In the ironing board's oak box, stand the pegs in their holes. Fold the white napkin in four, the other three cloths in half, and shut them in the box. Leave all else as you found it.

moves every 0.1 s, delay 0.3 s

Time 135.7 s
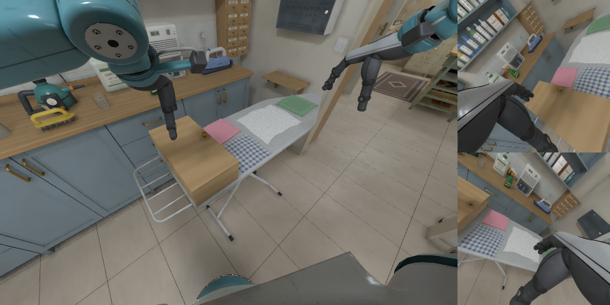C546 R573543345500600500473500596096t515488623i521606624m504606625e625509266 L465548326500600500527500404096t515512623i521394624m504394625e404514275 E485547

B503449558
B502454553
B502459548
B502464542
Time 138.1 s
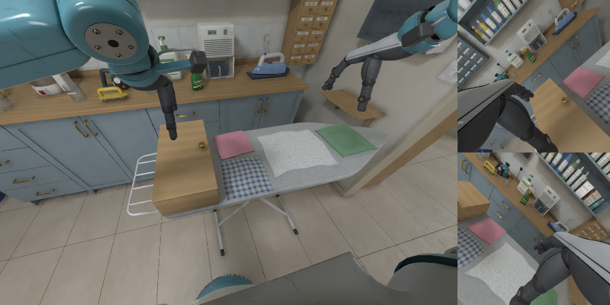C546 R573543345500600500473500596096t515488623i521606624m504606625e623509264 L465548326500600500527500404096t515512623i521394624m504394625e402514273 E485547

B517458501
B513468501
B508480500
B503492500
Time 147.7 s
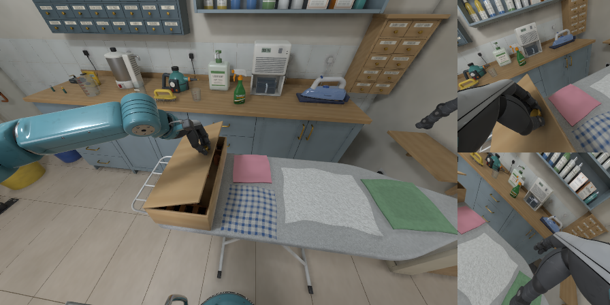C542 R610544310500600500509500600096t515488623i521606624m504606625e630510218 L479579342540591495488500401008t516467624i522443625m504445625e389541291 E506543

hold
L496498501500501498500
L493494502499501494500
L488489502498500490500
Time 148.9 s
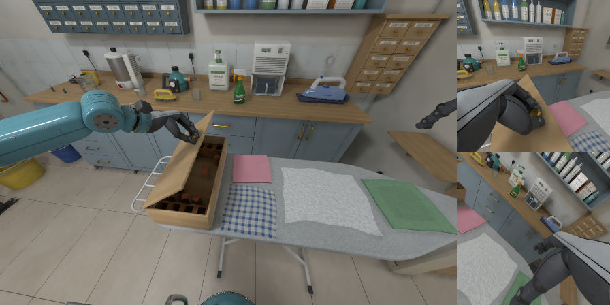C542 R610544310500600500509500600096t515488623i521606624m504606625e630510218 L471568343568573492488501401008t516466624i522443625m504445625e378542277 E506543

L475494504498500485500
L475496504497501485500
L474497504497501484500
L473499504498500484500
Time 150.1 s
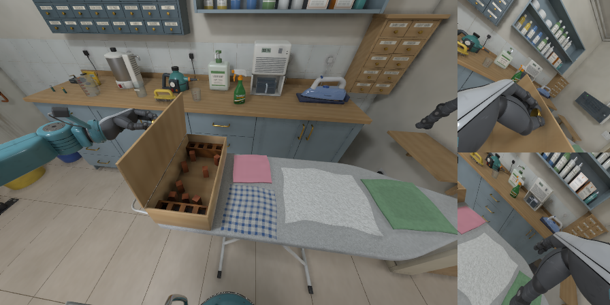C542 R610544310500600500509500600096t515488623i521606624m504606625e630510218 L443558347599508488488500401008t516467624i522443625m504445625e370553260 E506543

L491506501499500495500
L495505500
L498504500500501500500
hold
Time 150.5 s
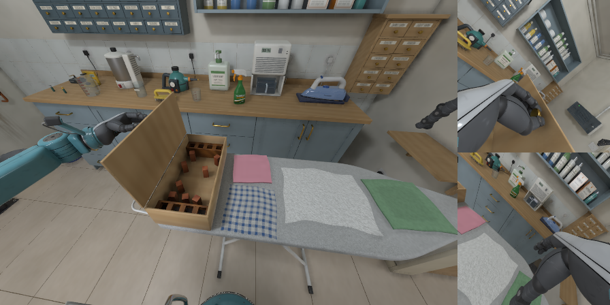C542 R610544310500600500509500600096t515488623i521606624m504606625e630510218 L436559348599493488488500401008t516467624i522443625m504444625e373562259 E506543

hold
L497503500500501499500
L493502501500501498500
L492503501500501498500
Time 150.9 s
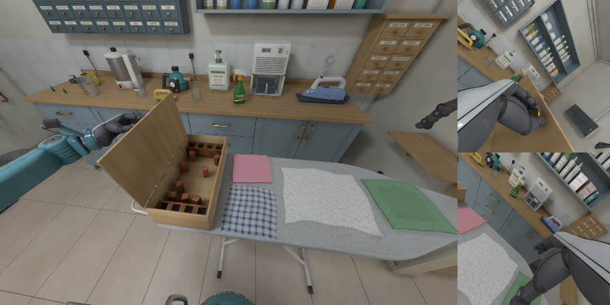C542 R610544310500600500509500600096t515488623i521606624m504606625e630510218 L435559348599491489488500401008t516466624i522443625m504444625e373564258 E506543

L492503501500501498500e505510500
L492503501500501498500e505510499
L492503501e504508501
L494503501501500500500e503505501
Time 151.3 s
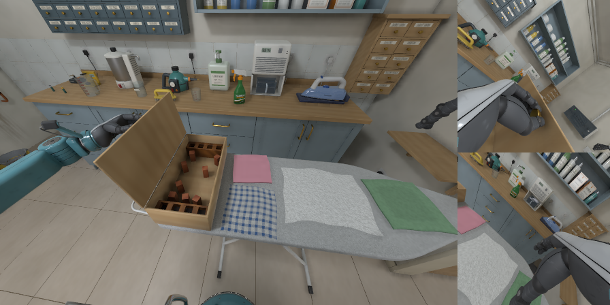C542 R610544310500600500509500600096t515488623i521606624m504606625e630510218 L432559348599487489488499401009t516467624i522443625m504444625e374567258 E506543

Le502502501
L498502500
hold
hold
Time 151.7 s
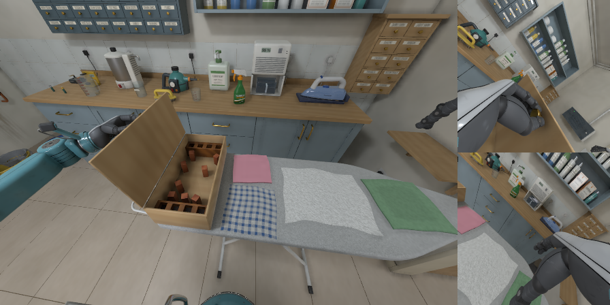C542 R610544310500600500509500600096t515488623i521606624m504606625e630510218 L430560348598485489488500401009t516467624i522443625m504444625e375569258 E506543

L502500500501501502500
L505498499501501503500
L504498499
Lt499474489i498518492m501509495
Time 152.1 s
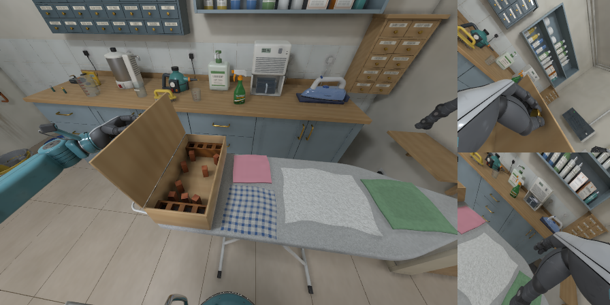C542 R610544310500600500509500600096t515488623i521606624m504606625e630510218 L431560348598485489489500401009t516467624i522443625m504444625e376569258 E506543

Lt500491497i499506498m500503498
Lt500501500i501500500m500499500
Lt501501500i501499500m500499500
Lt500501500i500498500m500498500
Lt500502500i500498500
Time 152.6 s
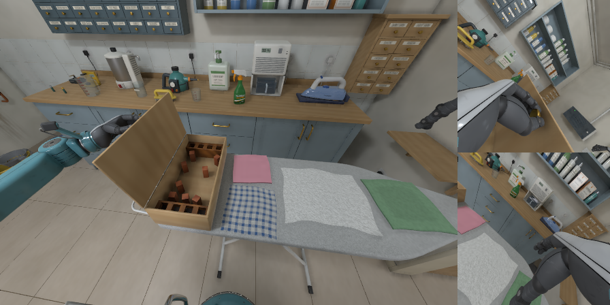C542 R610544310500600500509500600096t515488623i521606624m504606625e630510218 L432560348598487488488500401009t515467624i521443625m504443625e375569258 E506543

Lt500505500i500494500m500493499
Lt500511500i500488500m501488499
Lt500514500i499483499m501482498
Lt500510500i499488500m500486500
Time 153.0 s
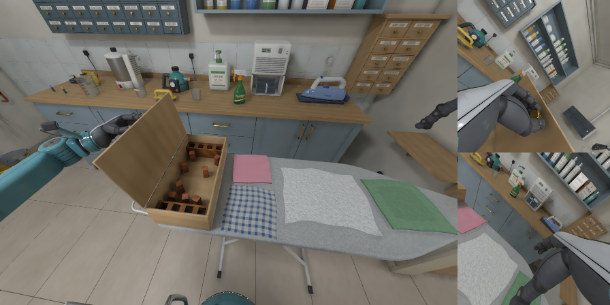C542 R610544310500600500509500600096t515488623i521606624m504606625e630510218 L432560348598487488488500401016t516470624i522439626m503440626e375569258 E506543

Lm500493500
Lm500499501
hold
hold
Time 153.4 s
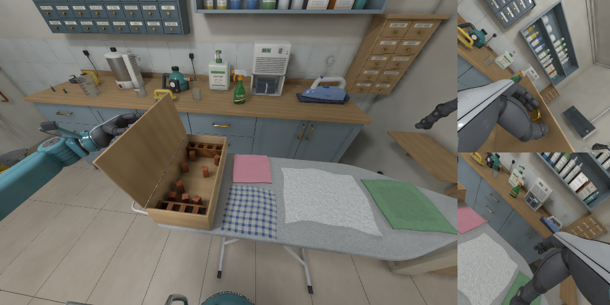C542 R610544310500600500509500600096t515488623i521606624m504606625e630510218 L432560348598487488488500401046t515483624i521423625m504422625e375569258 E506543

L498500501e502504500
L494500501e503506500
L489499501e503506500
L485498501e503506501
L483499502e504506502
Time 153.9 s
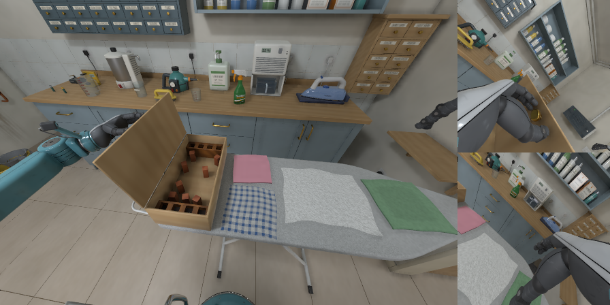C542 R610544310500600500509500600096t515488623i521606624m504606625e630510218 L431559348598487488488500401047t515484624i521422626m504422625e376569258 E506543

L484500502e504506503
L487499501e504505502
L492500501e503504502
L496499500e502502501
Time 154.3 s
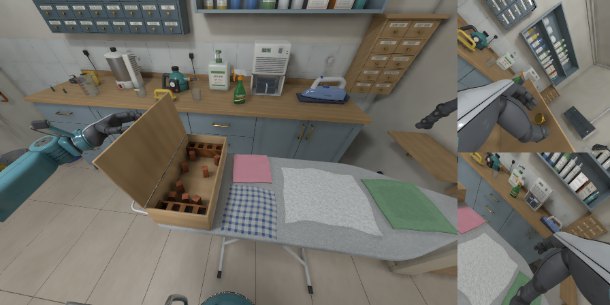C542 R610544310500600500509500600096t515488623i521606624m504606625e630510218 L425559349598487488488500401047t515484624i521422626m504422625e377572259 E506543

L499500500
hold
hold
hold
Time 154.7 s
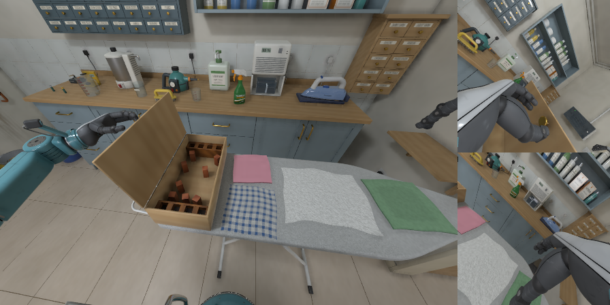C542 R610544310500600500509500600096t515488623i521606624m504606625e630510218 L422559349598487488488500401047t515484624i521422626m504422625e378573259 E506543

Ri499500500m500493500
Ri497500500m500467494
Ri495500500m501445473
Ri495500500m502449457
Rm502472460
Rm501491478
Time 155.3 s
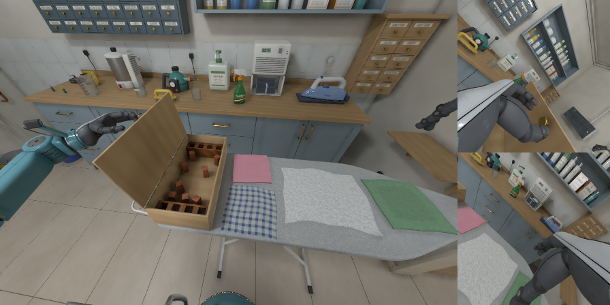C542 R610544310500600500509500600092t515488623i519606624m504584623e630510218 L422559349598487488488500401047t515484624i521422626m504422625e378573259 E506543

Rm500498492
Rm500499494
Rm500500496
hold
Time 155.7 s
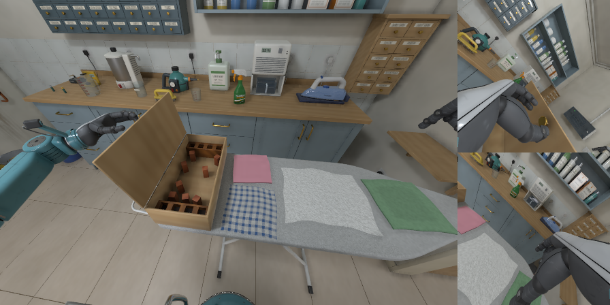C542 R610544310500600500509500600072t515488623i515605624m506544579e630510218 L422559349598487488488500401047t515484624i521422626m504422625e378573259 E506543

hold
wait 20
B500504507
B502512522
B503521539
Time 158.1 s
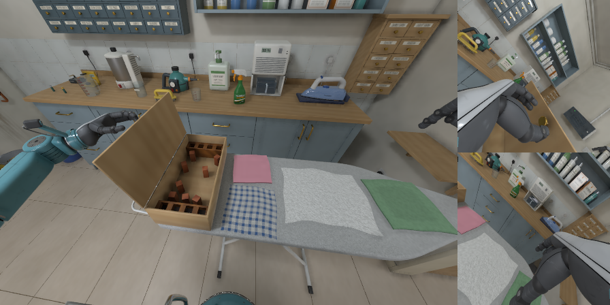C542 R610544310500600500509500600072t515488623i515605624m506544575e630510218 L422559349598487488488500401047t515484624i521422626m504422625e378573259 E506543

B504529553
B504532559
B504531557
B503526548
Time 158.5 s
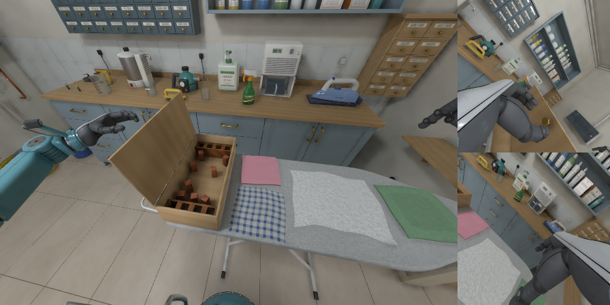C542 R610544310500600500509500600072t515488623i515605624m506544575e628510222 L422559349598487488488500401047t515484624i521422626m504422625e375573257 E506543

B502518533
B501508515
hold
hold
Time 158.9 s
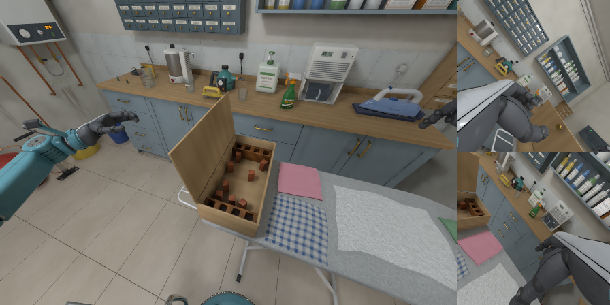C542 R610544310500600500509500600072t515488623i515605624m506544575e630510218 L422559349598487488488500401047t515484624i521422626m504422625e379573259 E506543

hold
hold
hold
hold
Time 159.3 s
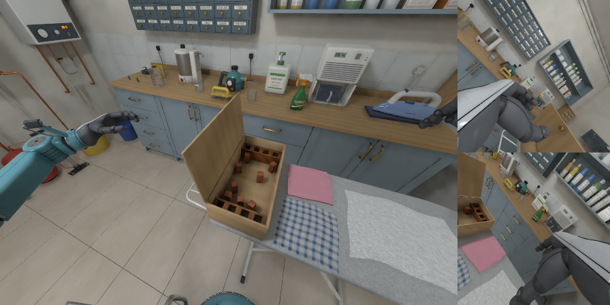C542 R610544310500600500509500600072t515488623i515605624m506544575e630510218 L422559349598487488488500401047t515484624i521422626m504422625e378574259 E506543

hold
hold
hold
hold
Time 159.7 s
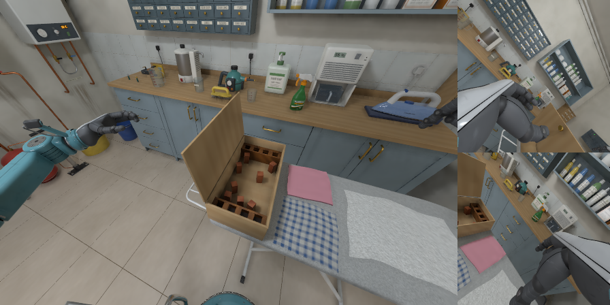C542 R610544310500600500509500600072t515488623i515605624m506544575e630510218 L422559349598487488488500401047t515484624i521422626m504422625e378574259 E506543

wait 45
R500501500
R501504499500501501500
R502508499500501503500
R503514499500501505500
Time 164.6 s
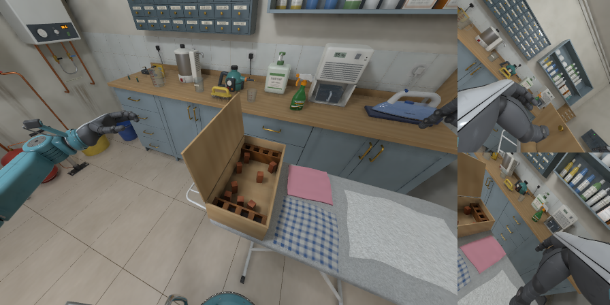C542 R610544310500600500509500600072t515488623i515605624m506544575e630510218 L422559349598487488488500401047t515484624i521422626m504422625e378573259 E506543

R502519499500502507500e507523498
R497524500500502508500e507527499
R491528502501500509500e507533502
R483532506500498510500e507538507
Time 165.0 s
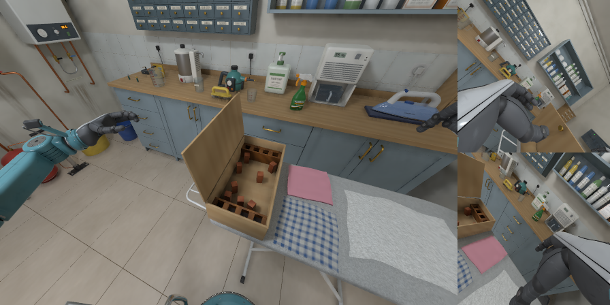C542 R610547310496600500511500599072t515488623i515605624m506544575e632515218 L422559349598487488488500401047t515484624i521422626m504422625e378573259 E506543

R473532510500496511500e505538515
R462532512500493511500e503540522
R451529515500491510500e499540530
R441523516500488508500e496535537
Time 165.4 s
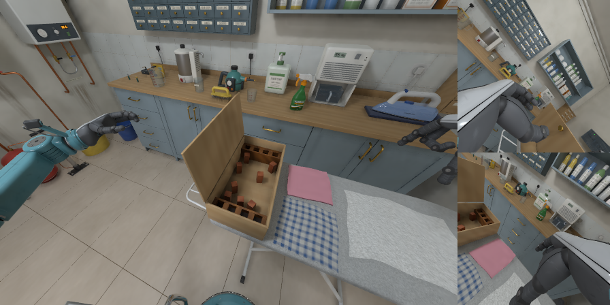C542 R606559311483598501511501599072t515488623i515605624m506544575e635528219 L422559349598487488488500401047t515484624i521422626m504422625e378574260 E506543

R432519515501485506500e492528543
R426514512502483503500e488523547
R424509507502482501500e484514550
R425506501502481498500e481504551
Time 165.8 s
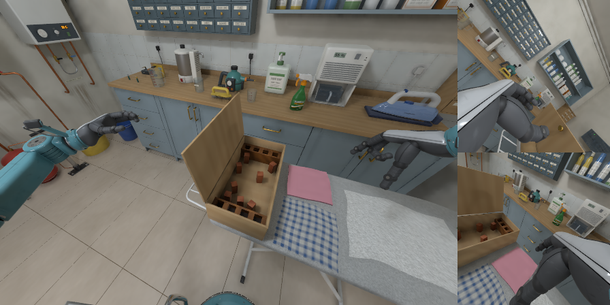C542 R586571316469595497497502600072t515488623i515605624m506544575e634545231 L422559349598487488488500401047t515484624i521422626m504422625e378574259 E506543

R429504497504481496500e478498549
R436503492504481494500e477492545
R444503489504483493500e478487540
R454504487505485492500e478484534
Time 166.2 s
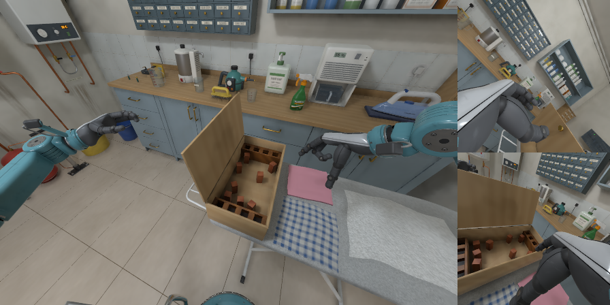C542 R550576319470595490468500595072t515488623i515605624m506544575e625551258 L422559349598487488488500401047t515484624i521422626m504422625e378573259 E506543

R463504487505487492500e479483528
R471504488504489493500e482484522
R479504491503491494500e487486516
R487504494502494496500e489490511
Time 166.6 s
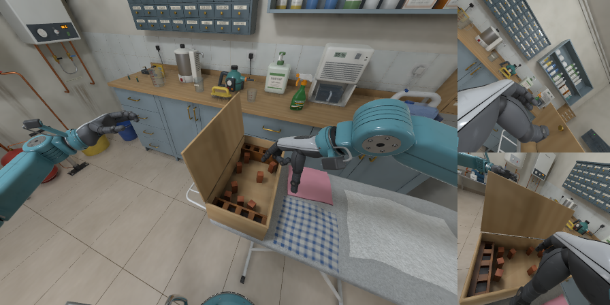C542 R530577315482598491448499585072t515488623i515605624m506544575e618546270 L422559349598487488488500401047t515484624i521422626m504422625e378573259 E506543

R493502496501497497500e495494506
hold
hold
hold
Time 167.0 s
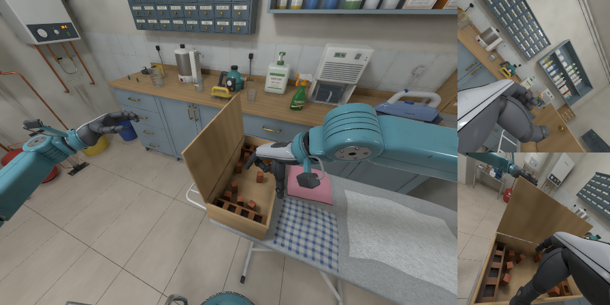C542 R521579311492600494437500578072t515488623i515605624m506544575e611540278 L422559349598487488488500401047t515484624i521422626m504422625e379574259 E506543

hold
hold
hold
hold
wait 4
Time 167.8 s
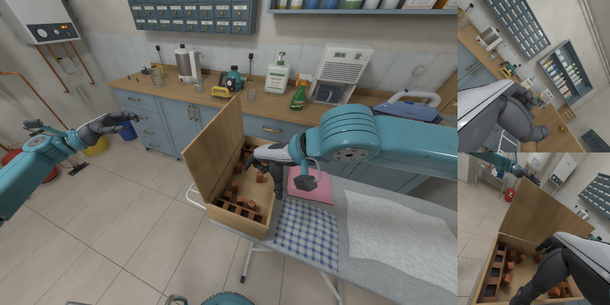C542 R520579310493600494436500577072t515488623i515605624m506544575e610540278 L422559349598487488488500401047t515484624i521422626m504422625e378574259 E506543

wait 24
R499502500t500501500i500499500
R499504500t500503501i500496502
R500506500t500504501i500494502
R500508500t500506501i500494501
R499510500t500507502i500493502m500500499
R499511500t500515503i500485502m500500497
R499511501t500504500i500497500m501500500
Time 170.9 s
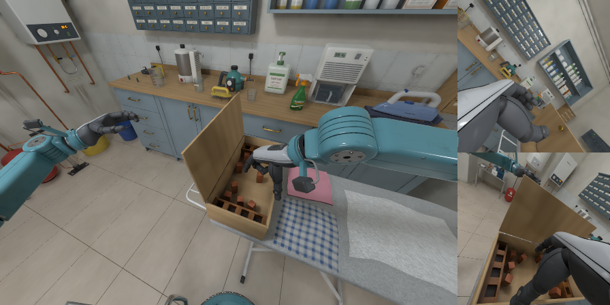C542 R520580310494600494436500577068t515490624i515602625m506544575e610540278 L422559349598487488488500401047t515484624i521422626m504422625e378574259 E506543

R500511501t500503499m500500501
R499510500t500502498i500504498
R499510500t500501499i500497499
R499510500t500502500i500497500
